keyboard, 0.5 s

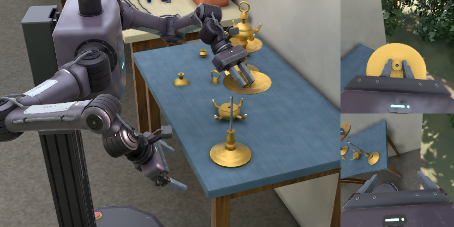R -27 846 1044, 57 73 38, 26 28 -92, 110. L 211 845 1478, 51 57 -64, -78 0 -62, 28. Base. Camera 1910, -2 54 84, 100 4 0

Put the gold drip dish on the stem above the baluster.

L> a47 f10 s27 x12
